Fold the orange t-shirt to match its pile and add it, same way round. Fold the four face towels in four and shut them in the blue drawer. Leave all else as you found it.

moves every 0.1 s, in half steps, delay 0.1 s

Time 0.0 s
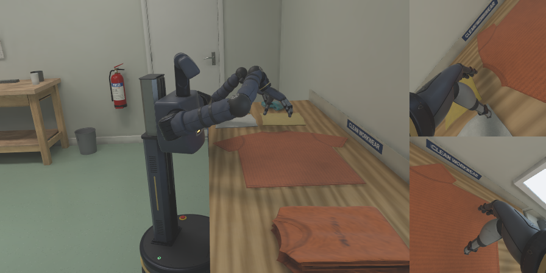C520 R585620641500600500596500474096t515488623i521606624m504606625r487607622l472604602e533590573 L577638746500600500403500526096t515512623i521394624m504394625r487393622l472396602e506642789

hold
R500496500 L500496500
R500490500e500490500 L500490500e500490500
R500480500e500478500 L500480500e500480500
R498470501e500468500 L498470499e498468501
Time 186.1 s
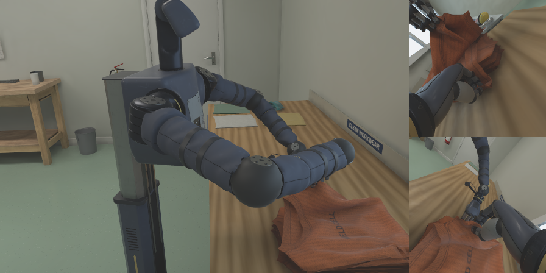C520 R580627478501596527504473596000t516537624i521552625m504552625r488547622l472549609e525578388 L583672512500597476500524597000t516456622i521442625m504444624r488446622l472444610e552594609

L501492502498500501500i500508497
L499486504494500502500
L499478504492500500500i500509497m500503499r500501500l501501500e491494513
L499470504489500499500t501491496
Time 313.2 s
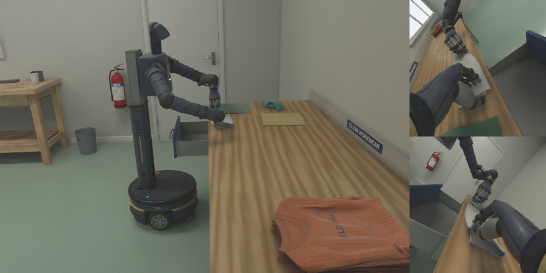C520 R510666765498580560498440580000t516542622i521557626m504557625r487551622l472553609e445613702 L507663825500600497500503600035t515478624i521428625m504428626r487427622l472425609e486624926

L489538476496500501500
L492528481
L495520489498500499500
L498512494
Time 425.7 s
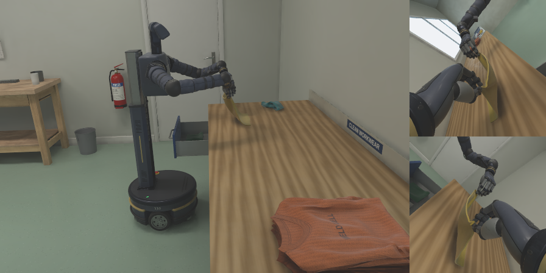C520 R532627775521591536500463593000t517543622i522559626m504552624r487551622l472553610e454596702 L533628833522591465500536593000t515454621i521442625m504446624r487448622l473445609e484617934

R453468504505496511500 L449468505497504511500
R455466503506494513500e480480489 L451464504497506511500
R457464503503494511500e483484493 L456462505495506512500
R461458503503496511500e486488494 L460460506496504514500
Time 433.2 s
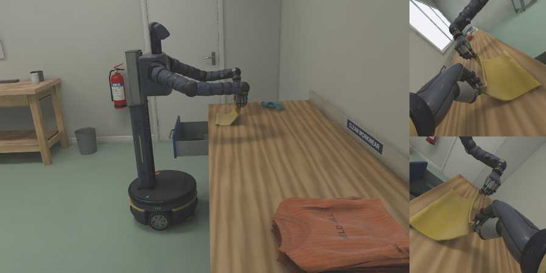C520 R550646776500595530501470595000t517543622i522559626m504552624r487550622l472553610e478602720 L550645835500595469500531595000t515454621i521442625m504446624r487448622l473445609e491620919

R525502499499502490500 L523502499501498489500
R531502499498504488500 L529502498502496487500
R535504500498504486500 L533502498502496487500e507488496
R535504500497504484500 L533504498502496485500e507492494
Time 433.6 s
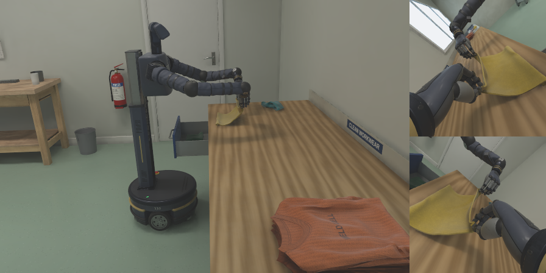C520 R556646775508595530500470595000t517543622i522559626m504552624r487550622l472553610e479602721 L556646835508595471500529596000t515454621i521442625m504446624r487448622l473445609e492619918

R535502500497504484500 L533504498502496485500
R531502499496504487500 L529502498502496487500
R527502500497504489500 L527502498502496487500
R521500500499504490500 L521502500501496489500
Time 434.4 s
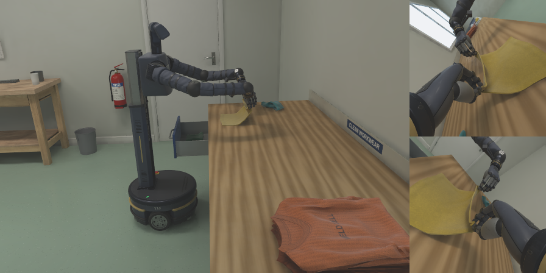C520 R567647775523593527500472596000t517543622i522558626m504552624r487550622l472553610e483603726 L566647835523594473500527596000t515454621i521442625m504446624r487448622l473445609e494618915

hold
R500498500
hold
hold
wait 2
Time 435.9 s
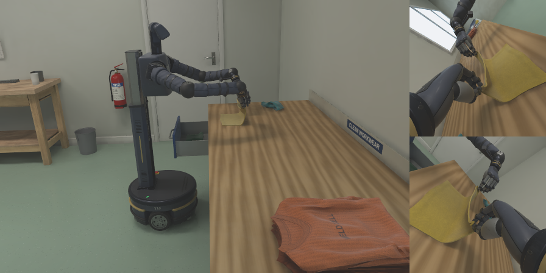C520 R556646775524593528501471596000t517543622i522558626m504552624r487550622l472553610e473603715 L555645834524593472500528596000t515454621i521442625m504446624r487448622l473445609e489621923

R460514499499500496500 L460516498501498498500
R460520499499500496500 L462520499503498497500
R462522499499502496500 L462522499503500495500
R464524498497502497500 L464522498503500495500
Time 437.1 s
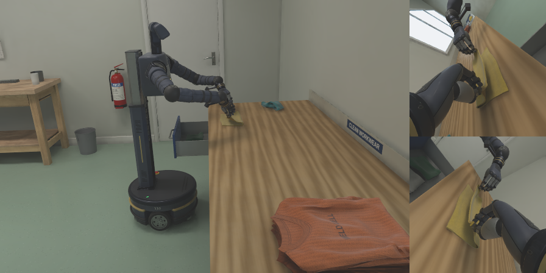C520 R532661774534592522500476597000t517543622i522558626m504552624r487550622l472553610e452604702 L532661833534592478500523597000t515454621i521442625m504446624r487448622l473445609e477628934

R469528501496500501500 L470530499504500501500
R471528500496500501500 L473526500
R475526501496500499500 L475522501504500499500
R481518499 L484518501
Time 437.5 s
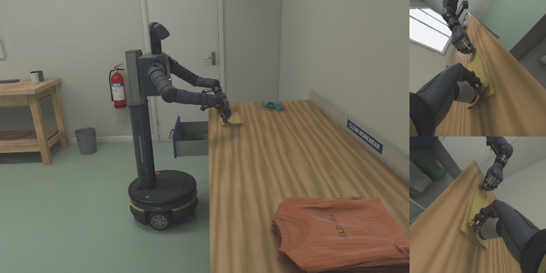C520 R526667774534592519500479598000t517543622i522558626m504552624r487550622l472553610e449604701 L526667833534592481500520598000t514454621i521442625m504446624r487448622l473445609e474631935

R489510499498500501500 L489512499l500501500
R496506499
Rt500512496 L498502501t502492498
hold
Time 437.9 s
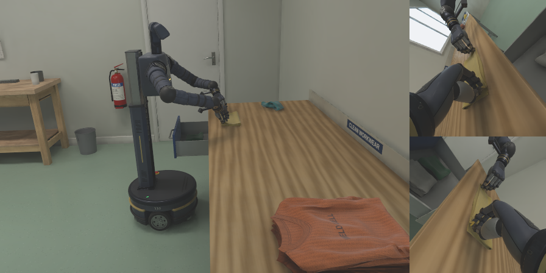C520 R523670774534592518500481598000t516543622i522558626m504552624r487550622l472553610e447604700 L523670833534592482500519598000t514454621i521442625m504446624r487448622l473446609e473632935

Li499510497m500501500
Lt502493497r500501500
R499498498t500507497i498491497m500501500r500503500l500502500 L501498502t502498499i500507498m500499500r500499500l500498500
R501496496t500498500i499496498m500505501r500506500l500506500 L500496506t501506502i500502499m500496501r500495500l500494500
R500496494t499488501i499504499m500511501r500510500l500511500 L500496508t501515503i500495500m500491501r501492499l500490500
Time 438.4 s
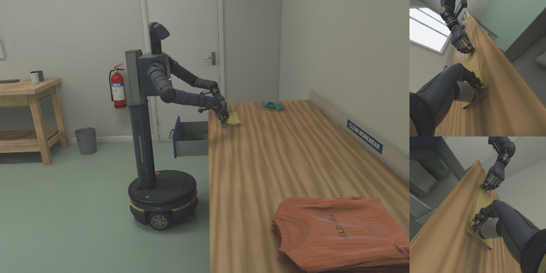C520 R523670773534592518500481598000t516543623i522559626m504552624r487551622l472553610e447604700 L523670833534592482500519598000t514454622i521442626m504447624r487448622l473446609e472632935

R500496492t500491501i500501499m500506501r500507500l500506500 L500496506t501513503i500497500m500495501r500493500l500493500
R500496492t500484502i500509500m500510501r500511500l500510500 L500496506t500515501i500491500m500491500r500491500l500492500
R500496494t500493501i500504500m500504501r500506500l500505500 L500496506t500505500i500497500m500497500r500495500l500497500
R500496494t500492500i500508500m500508500r500509500l501508500 L500496508t500508500i500492500m500492500r500491500l500492500
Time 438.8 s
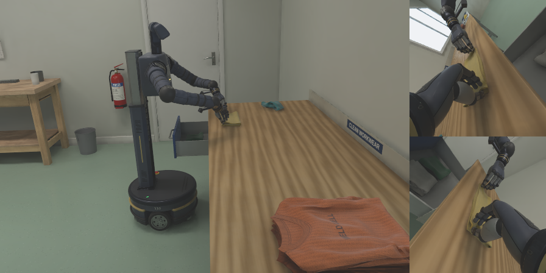C520 R523669772534592518500481598014t515533624i521562625m504561625r487561622l472563610e446604700 L523669835534592482500519598014t515468625i521439625m504439625r488439622l473436609e472631937

R500496492t500498500i500502500m500503500r500503500l500503500 L500496508t500502500i500497500m500497500r500496500l500496500
R498494486t500496500i500505500m500505500r500505500l500505500 L501494510t500505500i500494500m500494500r500494500l500494500
R497490478m500503500 L500490515i500497500
R500480471t500496500i500504500m500505500r500504500l500505500 L499482523t500503500
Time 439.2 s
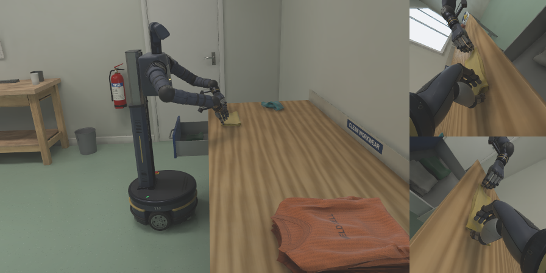C520 R523668770534592518500481598027t515526624i521568625m504568625r487568622l472570610e445603699 L524668837534592482500519598026t515474624i521432625m504432625r488432621l473430609e471630938

R503466474501500502500m500503500r500503500 L500474534501500502500t500504500i500497500m500497500r500497500l500497500
R508448493499498511500 L504470543499502504500t500505500i500496500m500496500r500496500l500495500
R515438514497496518500t500498500i500502500m500502500r500502500l500502500 L506468546498502509500r500496500
R519454530494498516500m500501500e543488512 L511468549498502513500
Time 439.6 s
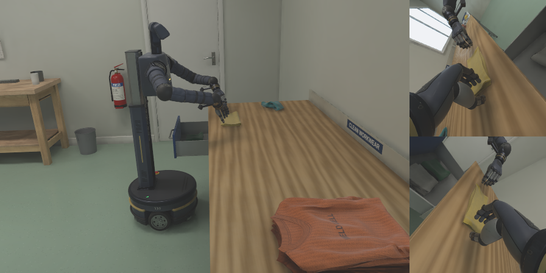C520 R523661765531594518500481598035t515522624i521572625m504572625r487573622l472575610e444601698 L524663843533593482500519598035t515478624i521428625m504428625r488427621l473425609e470625944

R518476538493498512500 L515468550496504514500
R515488550495498510500 L516468547496504514500
R514492561495500510500 L518468547496502514500t500503500i500497500m500497500r500497500l500497500
R514492569494500508500 L517472549496502514500
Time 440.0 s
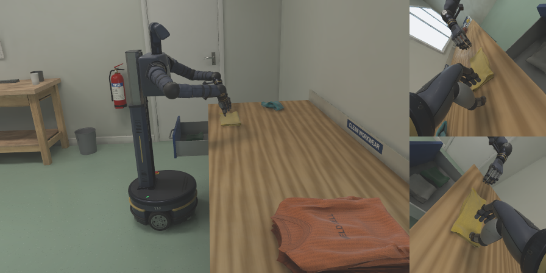C520 R527654773520597514500485599037t515521624i521573625m504573625r487574622l472576610e454600702 L526656854524595479500522598040t515481624i521426625m504426625r488425621l473423609e468620949

R516494573493498506500 L518474551497502511500
R515496577494498508500 L516476552499502511500
R514496579494500508500e563494544 L516478552499504511500
R513496578494500508500 L516478552497504509500
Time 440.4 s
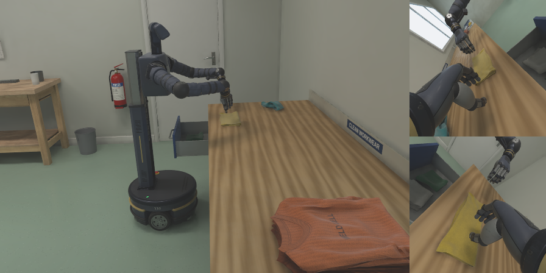C520 R530653789514599510500490600037t515521624i521573625m504573625r487574622l472576610e466601710 L529650865515596476500524597045t515483624i521423625m504423625r488422621l473420609e466616952

R514498575493498506500 L514478552497502509500
R511502572493498506500 L514480554499502511500
R512504567493500506500 L514480552499502511500
R511512564493500506500 L513482548498502509500
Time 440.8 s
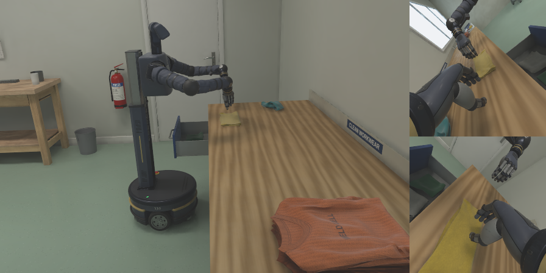C520 R532653805508600505500495600037t515521624i521573625m504573625r487574622l472576610e479600720 L532645876507596474500526596045t515483624i521423625m504423625r488422621l473420609e466614953

R511518564493500506500e544496556 L513486544500502508500
R511526564493500504500e541500559 L510492533500502506500
R511530564493500504500 L506494519
R507532558493500506500 L503498510501500502500
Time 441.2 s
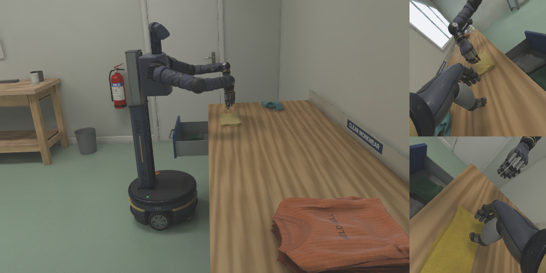C520 R535657819504600499500501600037t515521624i521573625m504573625r487574622l472576610e489600733 L534642886501596473500527596045t515483624i521423625m504423625r488422621l473420609e466612954

R506530548493500504500
R504524534
R503514522498500501500
R501506510
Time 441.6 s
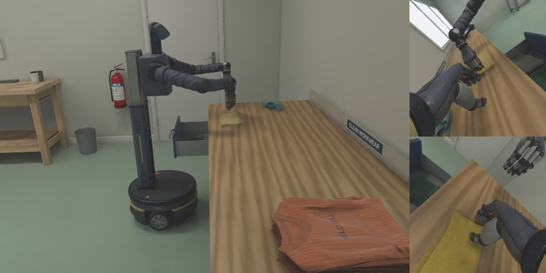C520 R536663830500600494500506600037t515521624i521573625m504573625r487574622l472576610e494603745 L535642887500596473500527596045t515483624i521423625m504423625r488422621l473420609e466612954

hold
hold
hold
R498514501
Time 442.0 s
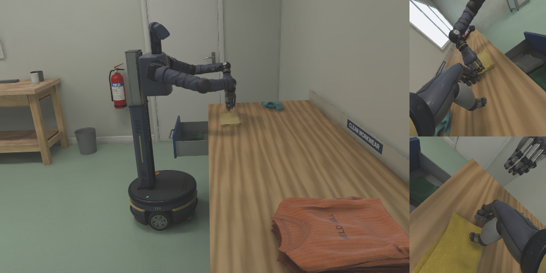C520 R536664831500600494500506600037t515521624i521573625m504573625r487574622l472576610e495603746 L534642887500596473500527596045t515483624i521423625m504423625r488422621l473420609e467612954

R499528502
R497536503
R498534501
R498524501
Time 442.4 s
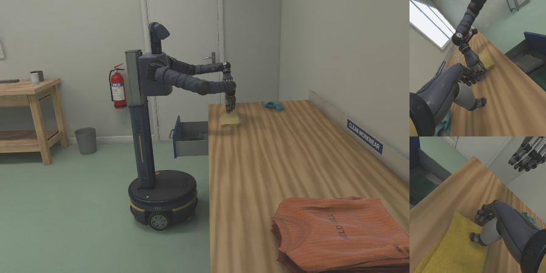C520 R536670832500600494500506600037t515521624i521573625m504573625r487574622l472576610e494606747 L535642887500596473500527596045t515483624i521423625m504423625r488422621l473420609e467612954

R498514501
R500508500
R499508498t500501500r500497500l500498500
Rt501506500i500498500m500499500r500494500l500494500e502496499
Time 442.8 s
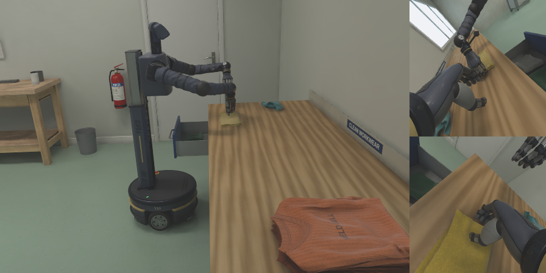C520 R536672832500600494500506600038t515520624i521573625m504573625r487574622l472576610e494608748 L534642887500596473500527596045t515483624i521423625m504423625r488422621l473420609e467611954

R499508496t500504500i500497500m500497500r500497500l500499500
R500506494i500498500m500499500r500496500l500496500
R498508494t501510498i500495499m500497499r500497500l500496500
R498508494t501516496i500492498m500495499
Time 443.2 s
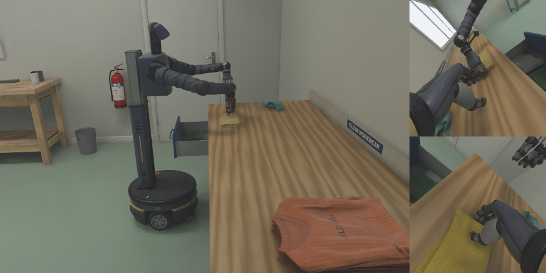C520 R536672831500600494500506600033t515524624i521571625m504571625r487569622l472572610e494607747 L534642887500596473500527596045t515483624i521423625m504423625r488422621l473420609e467612954

R498508494t502517496i500492498r500498500
R498506494i500494499m500496499r500498500l500498499
R499506496t501509498i500496500m500497500r500497500l500497500
R499506496t501506499i500496500m500497500r500497500l500497500
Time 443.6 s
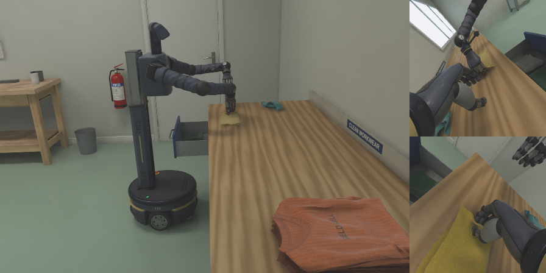C520 R536673830500600494500506600012t516537621i521563624m504566624r487566622l472567609e494607746 L534642887500596473500527596045t515483624i521423625m504423625r488422621l473420609e467612954

R499504496t500506499m500497500r500497500l500497500
R498504494t500506498i499495499m500496499r500497500l500497500
R498506494t500506498m500496499r500497500l500497500
R498506494i500495499r500497500
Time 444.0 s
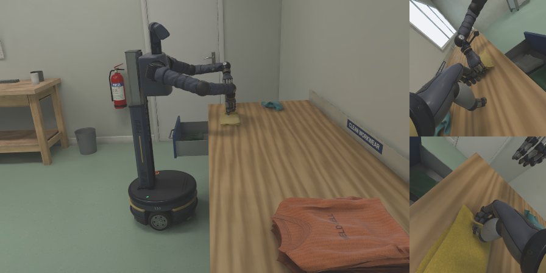C520 R536673829500600494500506600007t516541621i521561624m504564624r487562622l472564609e493607745 L534642887500596473500527596045t515483624i521423625m504423625r488422621l473420609e467612954

R498504494i500495499
R500504494t501505499l500499500
R500506494m500496500r500499500
R500506492t500506498i500495498m500496499r500499500l500499500
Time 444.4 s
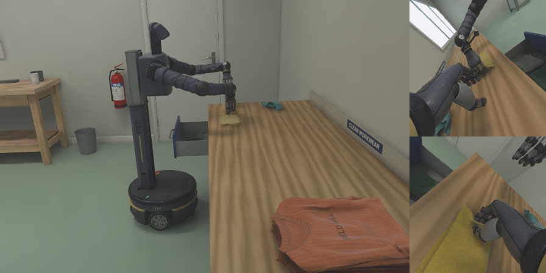C520 R536673829500600494500506600006t516541621i521561624m504563624r487560622l472562609e493608745 L534642887500596473500527596045t515483624i521423625m504423625r488422621l473420609e467612954

Ri500494498r500498500l500498500
R500506494t500506498m501496498
Rm501496499
hold
hold
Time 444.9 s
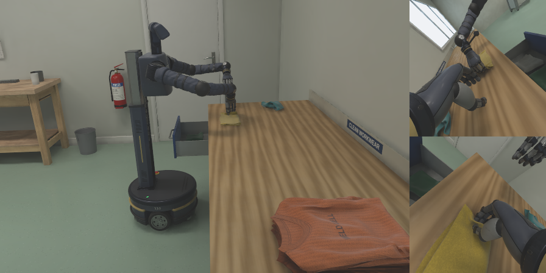C520 R536673828500600494500506600005t517542621i521561624m504562625r487558622l472560609e493608744 L534642887500596473500527596045t515483624i521423625m504423625r488422621l473420609e467612954

hold
Ri500493498
hold
hold
Rt500506498
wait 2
R500502492501502502500 L501500496
R498496488502502501500 L500500494e502492501
R499486482506500500500m500496499r500499500 L500500487
R499476475511500501500 L499498484
R500470471515500500500t500506498l500499500 L498498480
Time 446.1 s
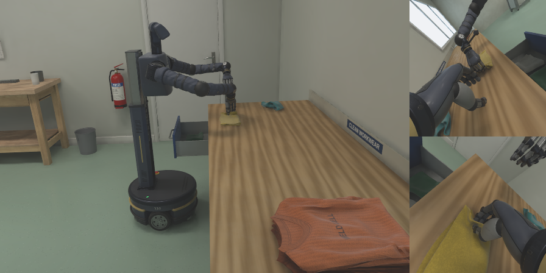C520 R536671826500600497500503600004t516542621i521560624m504561625r487558622l472560609e492608742 L535642886500596473500527596045t515483624i521423625m504423625r488422621l473420609e467611954

R501466470516500499500m500497499 L500500479
R500466471519500501500i499493498 L500500479
R499464469521500500500t500506498r500499500 L500500479
R499464469523500499500 L500500479
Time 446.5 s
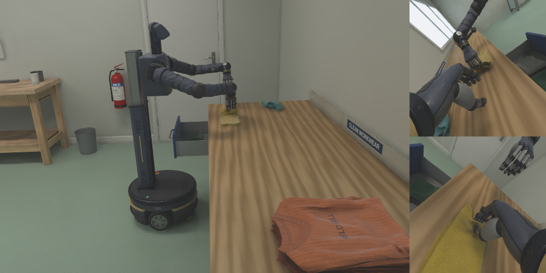C520 R536664820500600509500491600003t516543621i521561625m504560625r487558622l472559609e487608733 L535642881500596473500527596045t515483624i521423625m504423625r488422621l473420609e469612952

R500466471523500501500m500497499 L499500477
R500468471523500501500t501507498i500492498 L499500477
R501470468523500499500e472506471 L499500477
R500470466523500499500m500496498r500499499l500499500 L498500480
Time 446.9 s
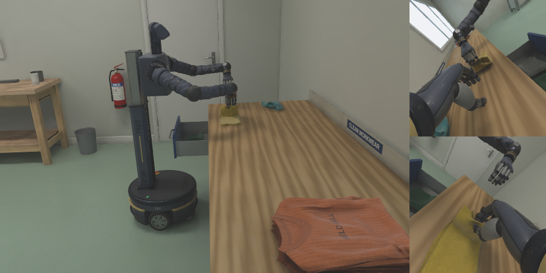C520 R536656814500597526501474597002t516543621i521561625m504560625r487557622l472559609e480611726 L535642876500596473500527596045t515483624i521423625m504423625r488422621l473420609e470613951

R500470465525500501500i499491497 L498500480
R499474463525500501500r500499500 L500500479
R501482462523500501500r500499500l500499500 L499500477
R499492463521500500500 L499500477
